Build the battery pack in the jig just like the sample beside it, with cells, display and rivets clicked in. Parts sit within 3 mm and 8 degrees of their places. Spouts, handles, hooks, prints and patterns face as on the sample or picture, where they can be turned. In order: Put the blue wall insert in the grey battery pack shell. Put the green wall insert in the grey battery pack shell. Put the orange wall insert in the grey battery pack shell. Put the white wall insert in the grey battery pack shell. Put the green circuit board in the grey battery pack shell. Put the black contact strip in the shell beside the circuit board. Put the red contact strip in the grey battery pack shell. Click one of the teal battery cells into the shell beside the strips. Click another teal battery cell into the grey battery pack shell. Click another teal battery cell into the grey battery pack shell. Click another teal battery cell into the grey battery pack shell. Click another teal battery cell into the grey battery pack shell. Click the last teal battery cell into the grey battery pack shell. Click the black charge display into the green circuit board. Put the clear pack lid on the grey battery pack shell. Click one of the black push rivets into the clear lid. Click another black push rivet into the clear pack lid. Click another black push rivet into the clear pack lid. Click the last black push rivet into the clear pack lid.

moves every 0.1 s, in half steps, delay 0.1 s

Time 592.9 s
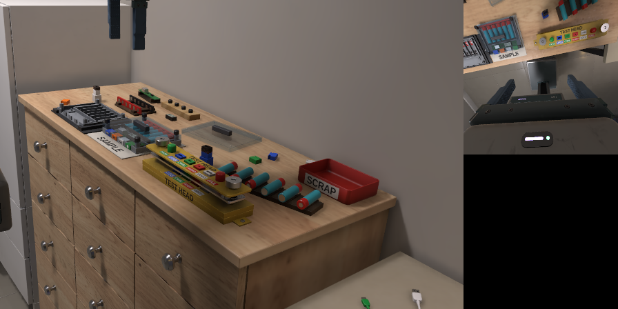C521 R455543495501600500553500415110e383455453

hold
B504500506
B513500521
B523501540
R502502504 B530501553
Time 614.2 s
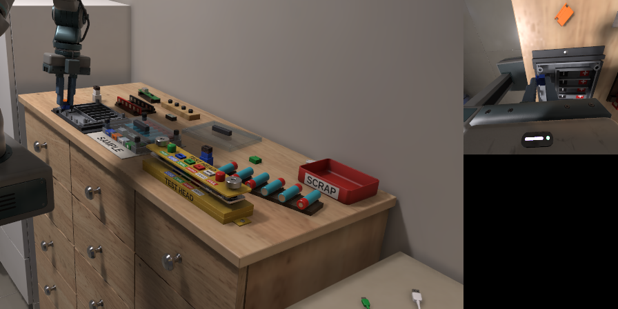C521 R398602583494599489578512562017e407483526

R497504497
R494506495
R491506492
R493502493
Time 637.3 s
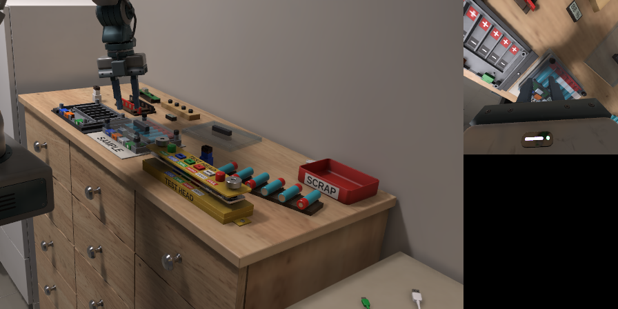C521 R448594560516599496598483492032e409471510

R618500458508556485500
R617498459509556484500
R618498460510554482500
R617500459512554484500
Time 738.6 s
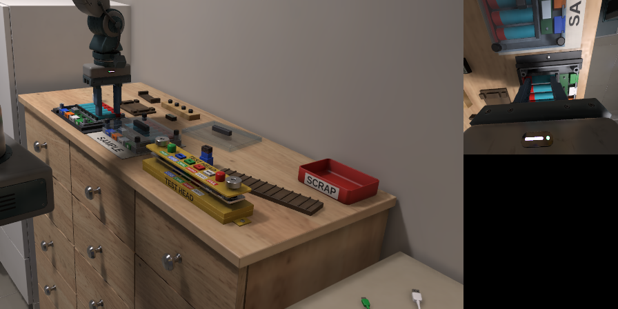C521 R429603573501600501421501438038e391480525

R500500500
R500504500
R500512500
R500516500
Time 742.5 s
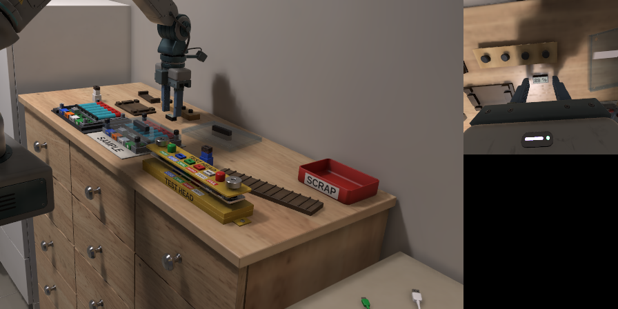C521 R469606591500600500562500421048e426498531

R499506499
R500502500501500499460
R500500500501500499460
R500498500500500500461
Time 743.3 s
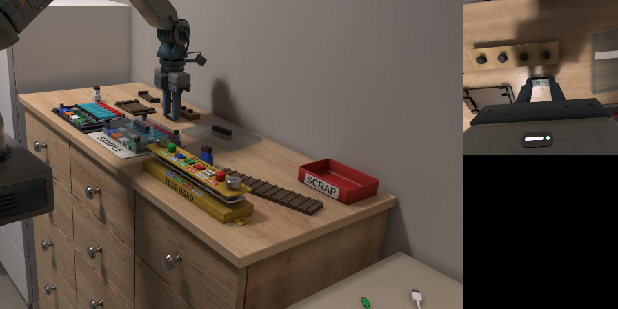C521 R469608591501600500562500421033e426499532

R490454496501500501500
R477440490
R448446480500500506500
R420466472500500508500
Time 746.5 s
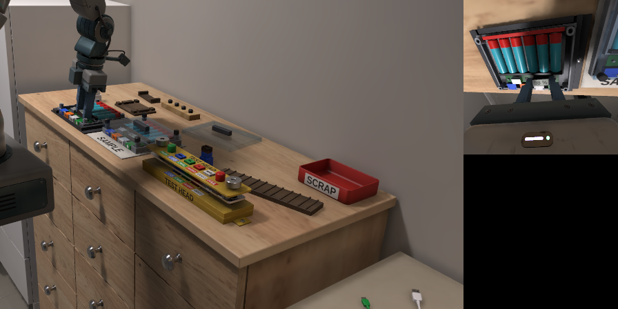C521 R414604571483598507560516422033e409476516

R498502506
hold
R500502500497500489500
R500504500493500478500
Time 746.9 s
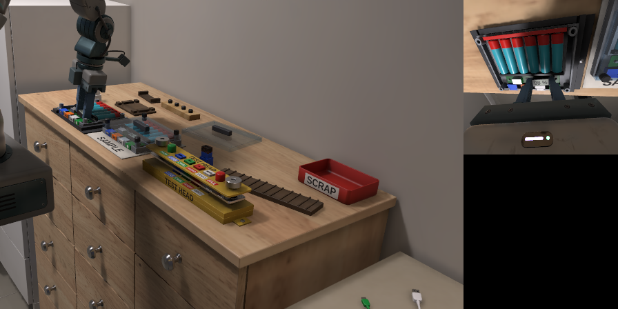C521 R413604572484598506560515422033e408476517

R499502499493500475500
R503502497495500479500
R503508497497500489500
R501514499
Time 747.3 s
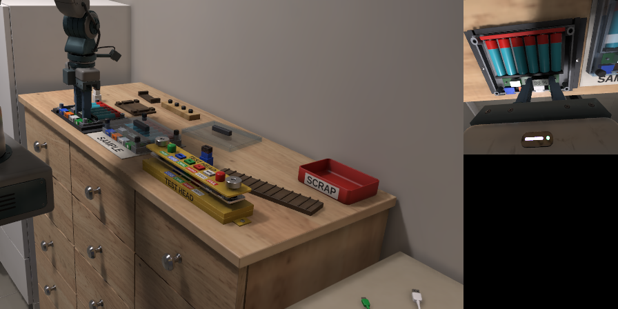C521 R413605572499600501562501421033e397476520

R501520499
R501524499
R501524499
hold
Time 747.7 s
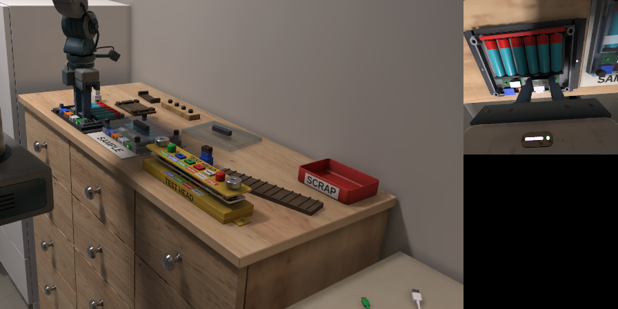C521 R413605572500600501562501421033e396477521

hold
R501518499
R501510499
R501504499
R501500499500500500510
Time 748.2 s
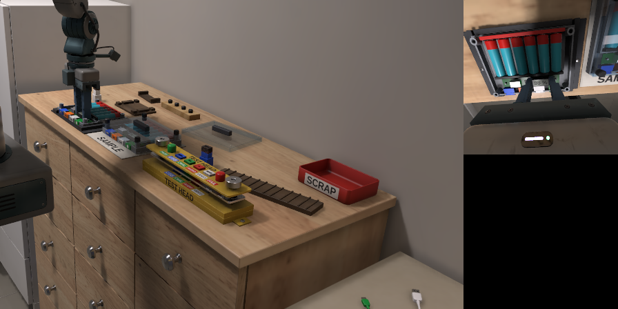C521 R413605572500600501562501421033e396477520

R501498499500500500506
R501498496
R501488499
R500476500
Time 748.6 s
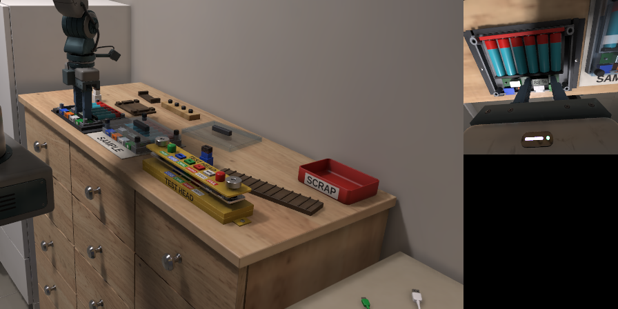C521 R413604571500600501562500421039e396476520

R506456500
R514442499500500500536
R538452494500498500500
R565472491
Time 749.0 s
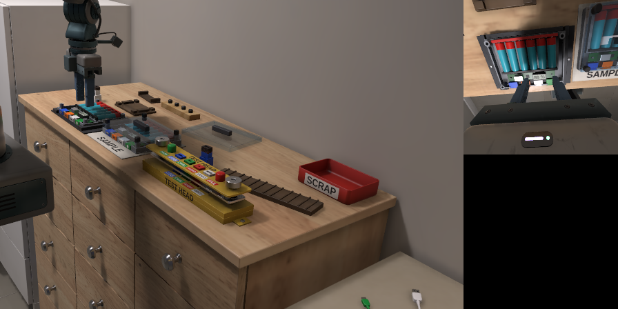C521 R416595571500600501562501421063e396472515

R593488489500496500500
R610496488500494500500
R618500485500492500500
R621500484500492500500
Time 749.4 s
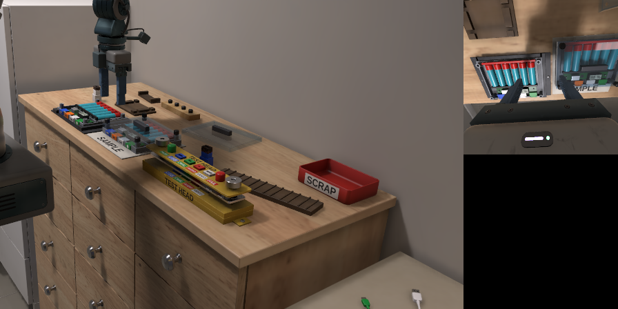C521 R436592568500600501565501424075e404472512

R621500484500494500500
R621502484499494499500
R621502484499494499500
R621502484501494499500
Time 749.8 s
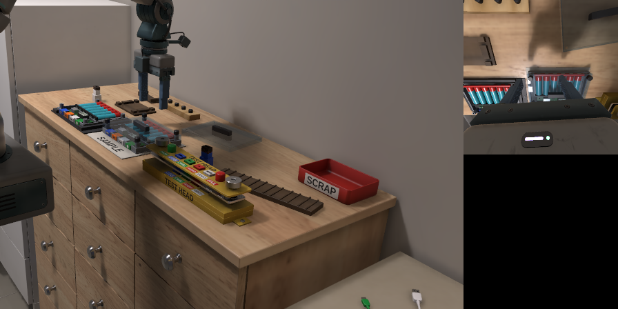C521 R463592564500600500569500427075e418476513

R621506484501494499500
R618512485500494500500
R608518487500494500500
R596518489501494499500
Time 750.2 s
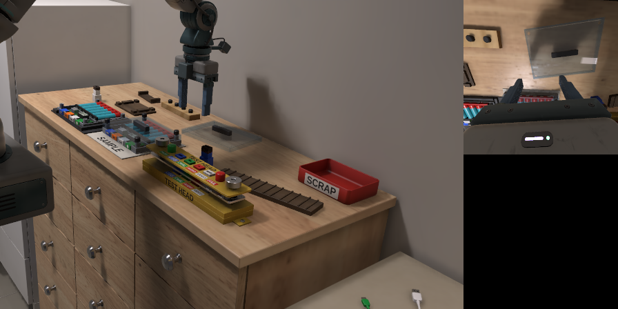C521 R489594561500600500572500431075e432484513

R573516490501496499500
R552512493500496500500
R530508497
R513506498
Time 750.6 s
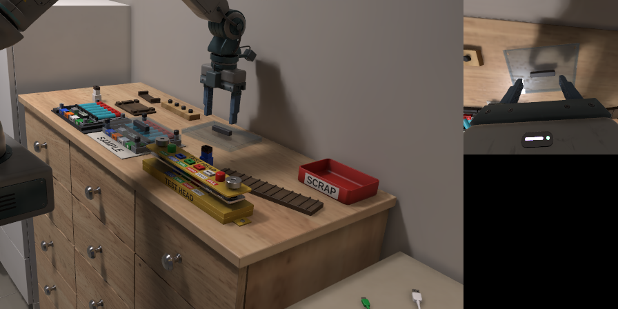C521 R503597559500600500574500433075e443492513

R503502500
hold
hold
hold
R500508500e495504509
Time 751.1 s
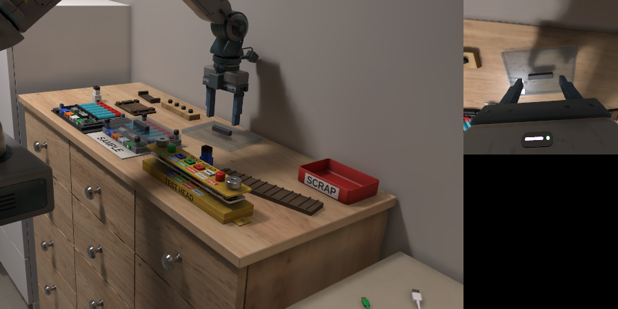C521 R504598559500600500574500433075e444493513

R500518500e498508511
R500528500e505512510
R500534500e507514507
R500526500e506512505
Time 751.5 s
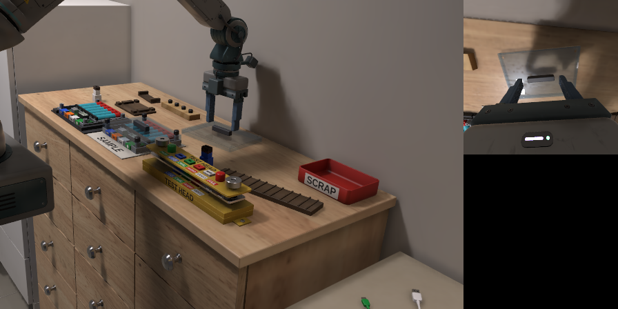C521 R504602559500600500574500433075e444495515

R500514500e503508503
R500506500e500502500
R500502500500500500460
R500500500500500500460
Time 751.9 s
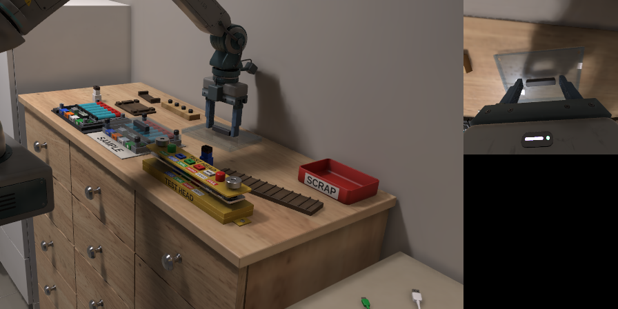C521 R504605559500600500574500433074e445497516

R500498500500500500460
R500500500500500500490
R500498500500500500490
R500488500500500500490
R499474499
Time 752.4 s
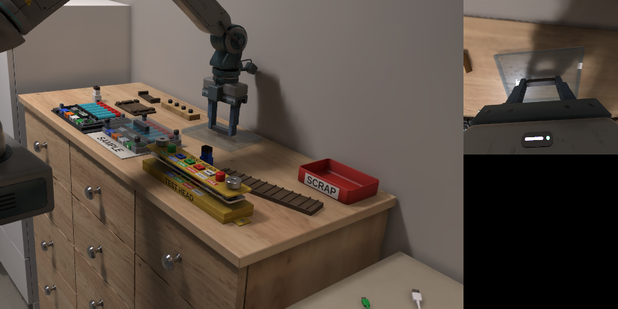C521 R504605559500600500574500433059e445497516

R492450500
R480432504500502500500
R452434511501504499500
R426452517501504499500
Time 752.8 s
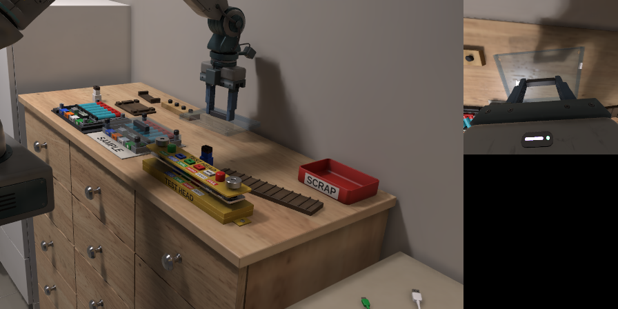C521 R501594559501600501574500432059e441491514

R402474523500504500500
R388490526500506500500
R383498527501506499500
R380500527503506500500
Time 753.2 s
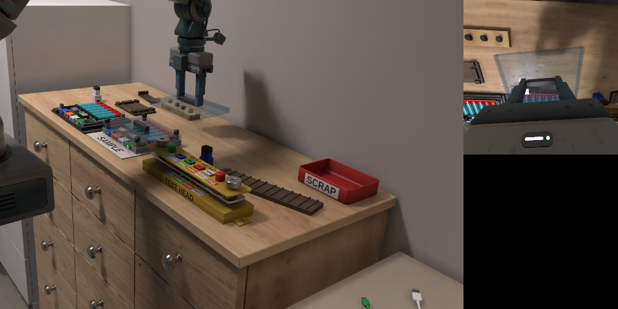C521 R479589565502600501571500429059e428481513

R381500528501506501500
R383500527500506500500
R383500527501506499500
R383502527503508500500
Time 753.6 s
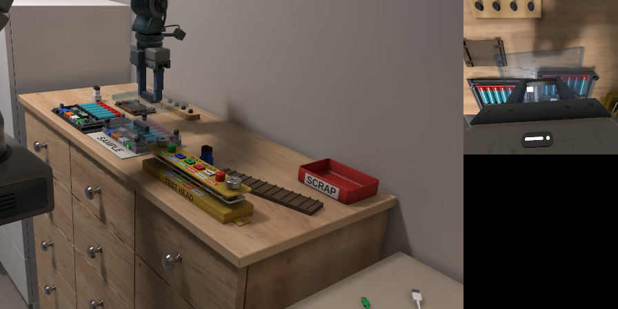C521 R453589571502600503568500426059e414475514

R384508528501508501500
R388514526501506501500
R399516523501504499500
R416516519501504499500
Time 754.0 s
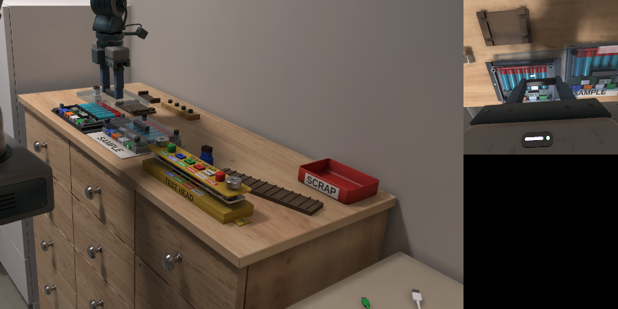C521 R429591577503600504564501423059e402473515

R440514513
R462510509501502501500
R482506502
R494502500
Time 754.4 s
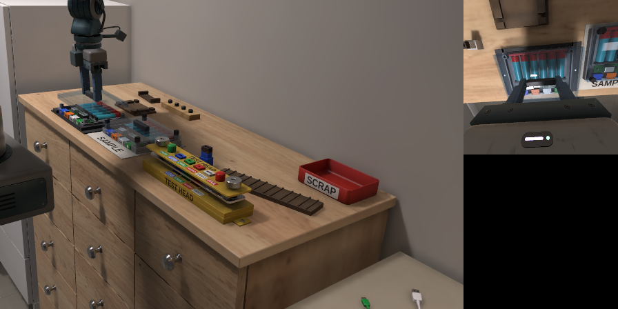C521 R417594580503600505562502422059e395474518

hold
R500500500
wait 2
R500502500
R500508500
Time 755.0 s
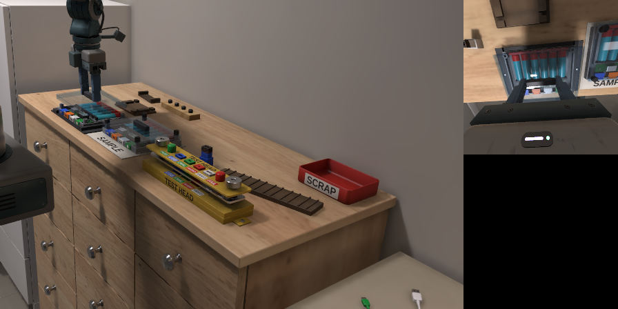C521 R416594580503600505562502422059e395474518

R500512500
R501512499
R500508500
R499504501
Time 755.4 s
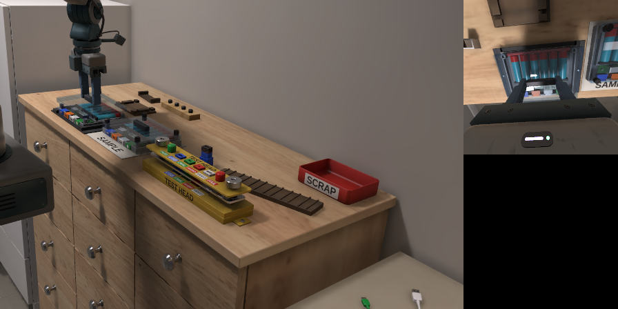C521 R417597580503600505562502422059e395475519

R497502503
R496502504
R497502503
R499504504
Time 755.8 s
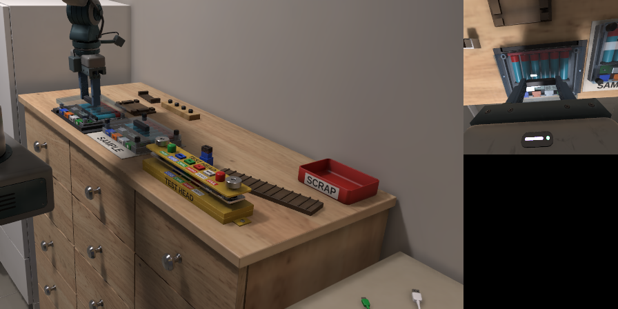C521 R416598581503600505562502422059e395476520

R503506505
R506504505
R504504504
R504504501
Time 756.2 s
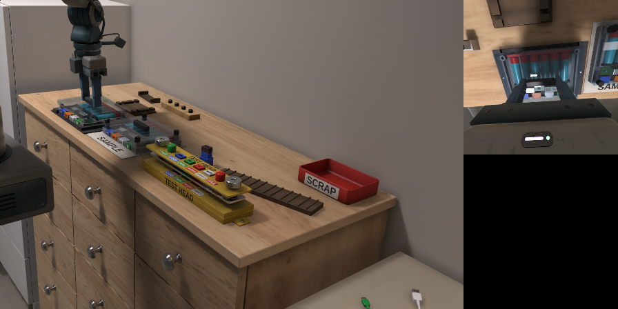C521 R417599581503600504562501422059e396477521

R504504501500500500500
R506504500500500500500
R504504498499500501500
R501506499496500502500
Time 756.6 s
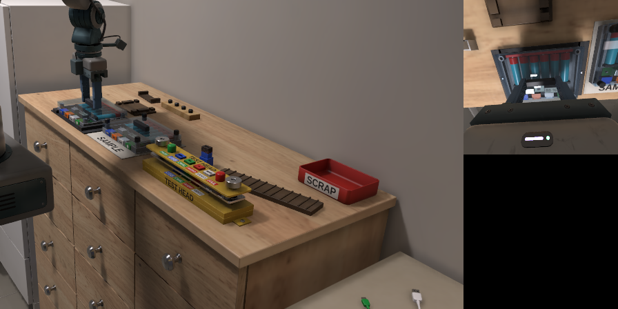C521 R417600581502600504562502422059e396477522

R500504497496500502500
R500502497496500502500
R500500497
hold
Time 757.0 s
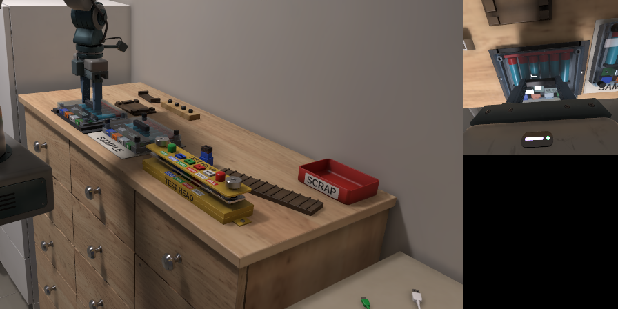C521 R417601581500600501562500422059e397478523

hold
R499500499500500500510
hold
R500500500
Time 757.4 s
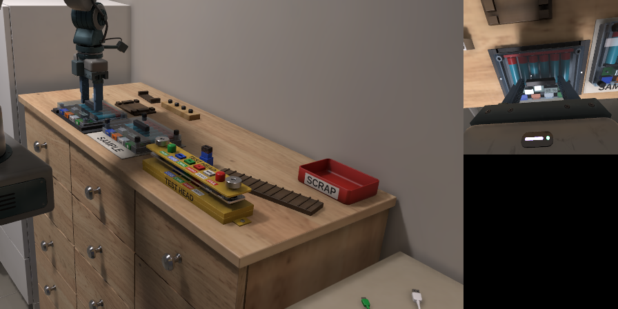C521 R417601581500600501562501422069e397478523

hold
R501498499
R501488499
R500476500
R504462501
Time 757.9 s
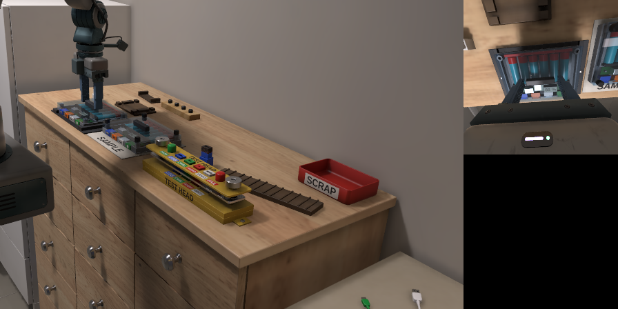C521 R417599581500600501562500422069e397478522

R513454503500500500460
R536464508500502500460
R562482515500502500460
R589494523500504500487
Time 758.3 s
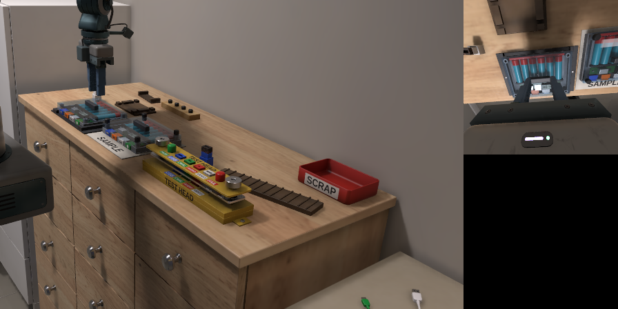C521 R422591582500600501561500421029e398475519

R606498528500504500500
R615500527500504500500
R618502527500506500500
R618502530500506500500
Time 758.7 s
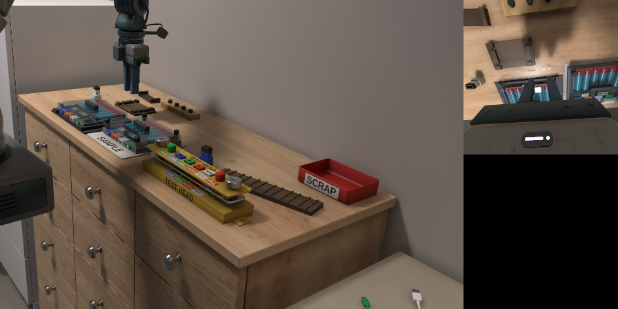C521 R445591588500600500559500419026e408481523

R618504530500504500500
R611514526500504500500
R601522525501504499500
R581526521
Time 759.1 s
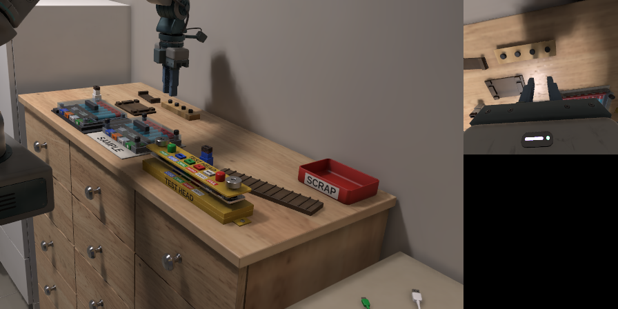C521 R470593593500600500556500417026e422493529

R559524515501502499500
R536518508
R519510506
R507504501
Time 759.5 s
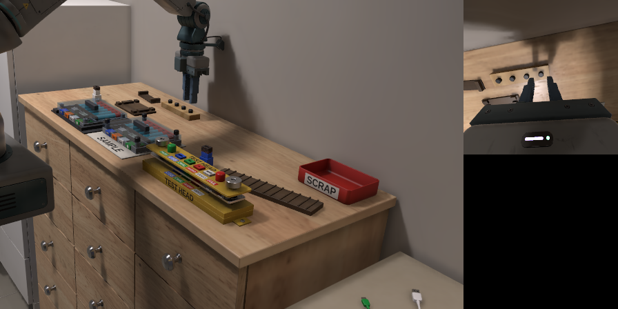C521 R482597596500600501555500416026e430503532

hold
R500500500
hold
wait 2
R500506500
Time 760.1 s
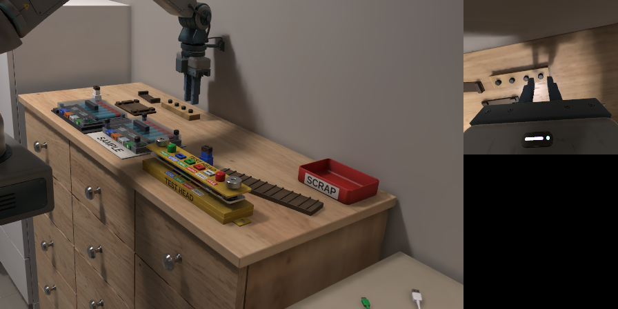C521 R482598596501600501555500416026e431504533

R500516500
R500528500
R500532500
R499524499
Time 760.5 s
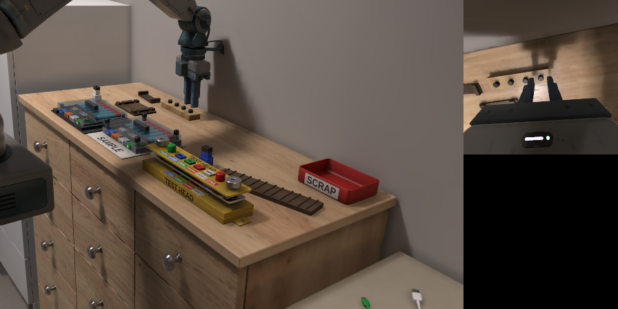C521 R482601596501600501555500416026e432506533

R499514499
hold
R500502500500500500474
hold
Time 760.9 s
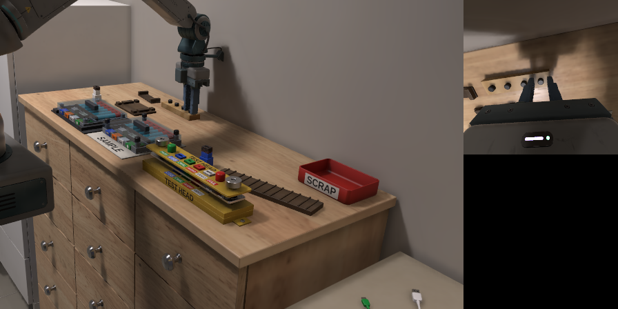C521 R482605596501600501555500416026e432507534

hold
hold
hold
hold
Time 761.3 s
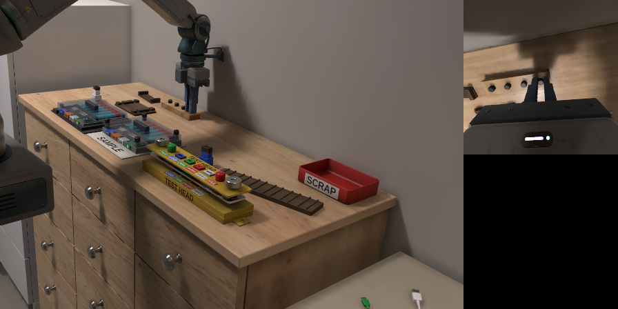C521 R482605596501600501555500416012e432508534

R500496500
R500488500
R500476500
R497452500
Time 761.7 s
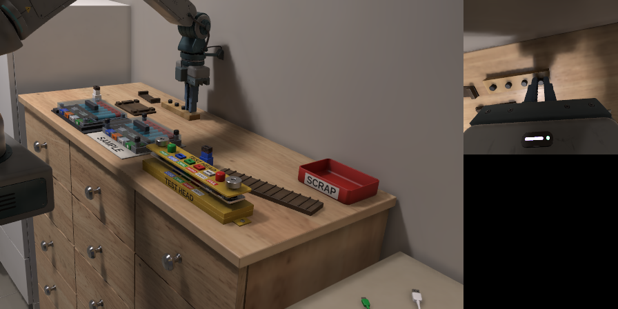C521 R482603596501600501555500416012e432507534

R489436501
R466440502
R441458503499498501500
R413478508499496501500
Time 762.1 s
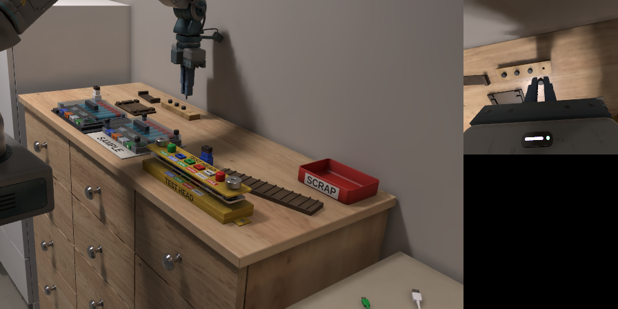C521 R477591597501600501555500416012e428500531

R393494512500496500500e435462501
R382500513500496500500
R379500513500494500500
R380500511
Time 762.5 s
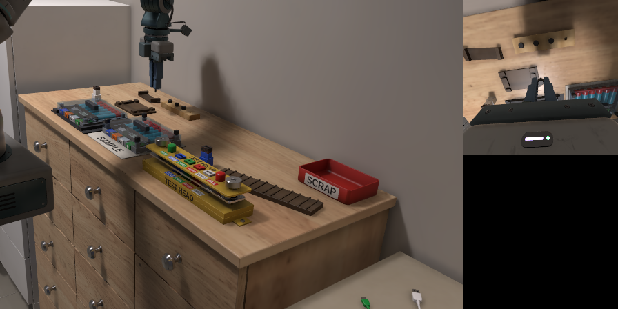C521 R453590600500600501558500418012e416492531

R380502511500496500500
R386508511500496500500
R394514510500496500500
R415518508500496500500
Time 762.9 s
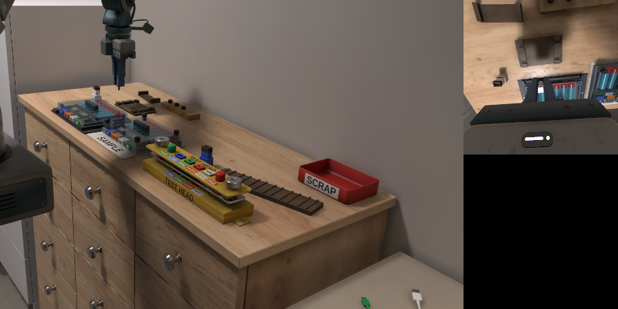C521 R428591602501600501560500420012e403487531

R435520507
R461516505
R480510501
R493504499
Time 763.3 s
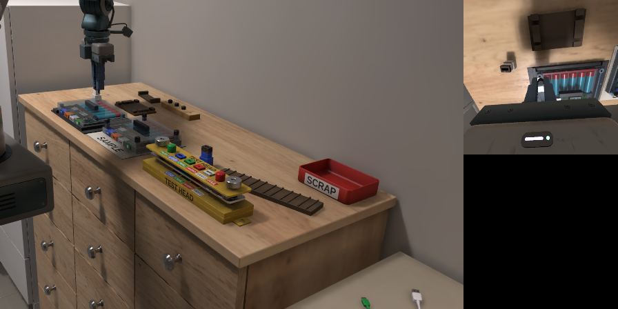C521 R416595604501600501562500421012e396488532

hold
hold
R500502500
R500506500
R500512500
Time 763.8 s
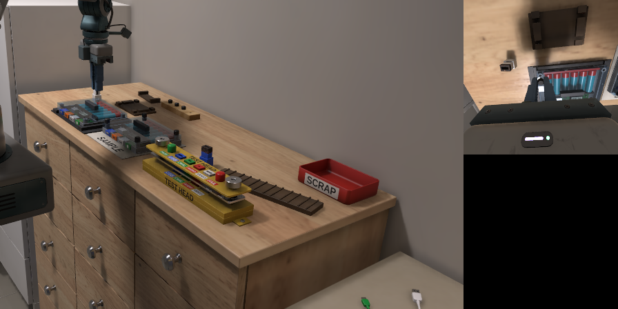C521 R415595604501600501562500421012e395488533

R500514500
R500514500
R500512500500498500500
R500510500
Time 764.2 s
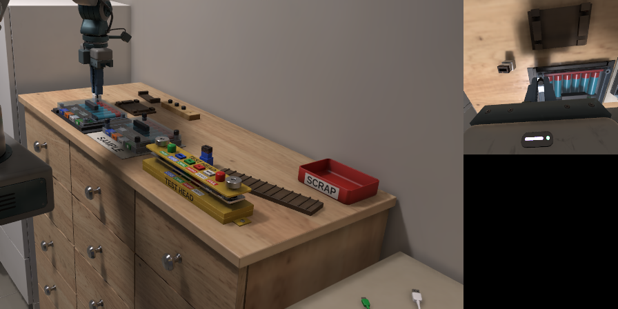C521 R415598604501600501562500421012e396489534

R501510501
R500508500
R500508500
R500512500
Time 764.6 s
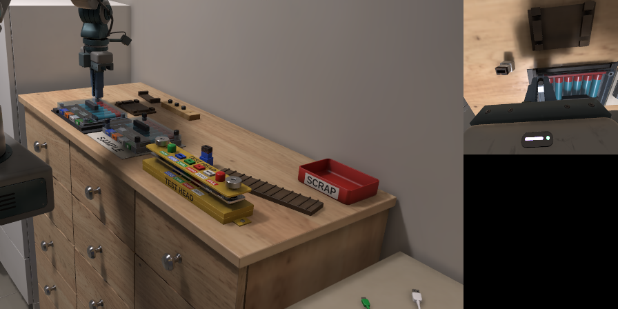C521 R415600604501600501562500422012e396490535

R500514500
R500520500
R500526500
R500526500
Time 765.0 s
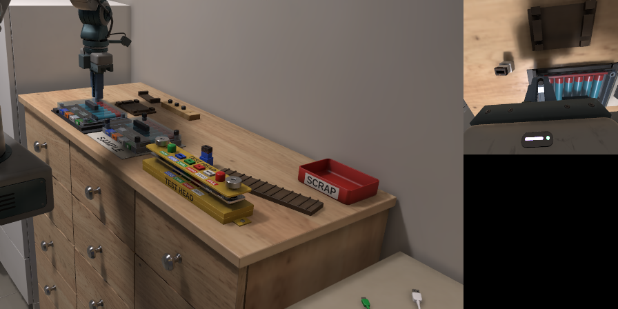C521 R415601604501600501562501422012e396491535

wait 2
R500518500
R500510500
R500504500
R500500500499500501510
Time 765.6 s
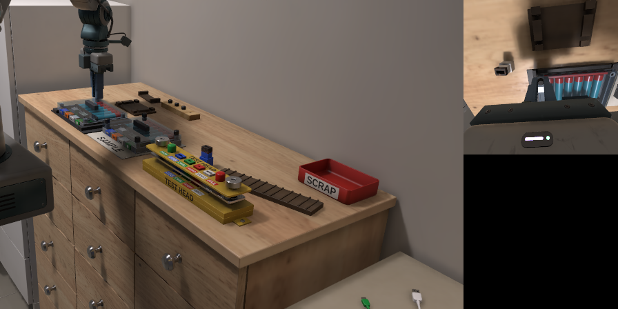C521 R415601604501600501562500422012e396491535

R500498500
hold
hold
R501498499
